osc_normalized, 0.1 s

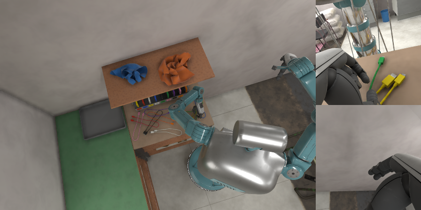R 472 -23 654, 0 0 -100, 100 0 0, 96, tips 15 -12 123, 21 106 124, 4 106 125. L 274 314 18, -36 21 -91, 52 86 0, 7, tips 18 -31 106, 18 -63 108, 6 -43 74. Base. Camera -225 274 1653, 27 21 -94, 39 -92 -9

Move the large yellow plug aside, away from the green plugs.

[0.000, 0.000, 0.000, 0.000, 0.000, 0.000, -1.00, 0.000, 0.000, 0.000, 0.000, 0.000, 0.000, 0.000, 0.000, 0.000, -0.026, 0.006, 0.001, 0.057, 0.003, 0.069, 0.79, 0.000, 0.000, 0.000, 0.000, 0.000, 0.000, 0.000, 0.000, 0.000, 0.000, 0.000, 0.000]
